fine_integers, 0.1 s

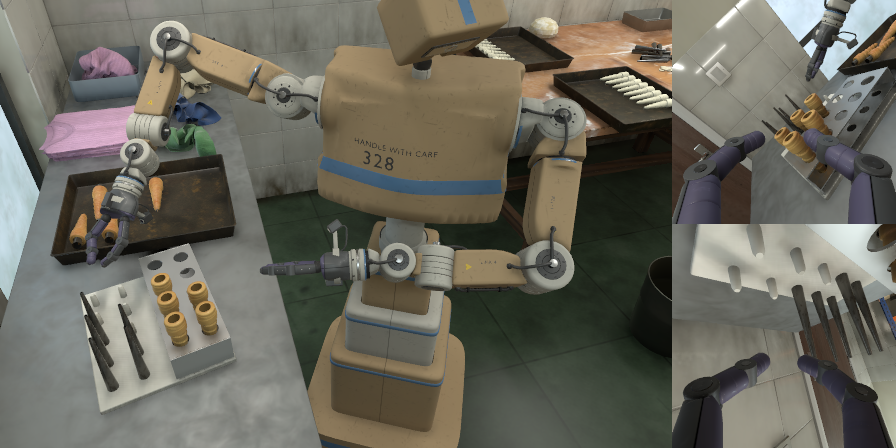R 402 -586 145, 86 -3 -52, 19 95 25, 25, tips 0 -21 146, 0 21 146. L 394 -213 197, 27 -96 -5, -74 -18 -65, 36, tips 0 27 146, 0 -26 146. Base. Camera 1025 70 863, -75 -19 -63, -24 97 0
40222,-58594,14508,3559,20882,1592,2547,0,-2148,14585,0,2059,14636,39352,-21257,19706,10880,-17011,18434,3647,0,2717,14589,0,-2591,14624,0,0,0

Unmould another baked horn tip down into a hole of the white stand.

36820,-59827,14273,5648,21483,1996,3254,0,-2585,14583,0,2487,14635,39047,-21321,20145,10079,-18091,19147,3640,0,2726,14587,0,-2602,14618,4,4,1
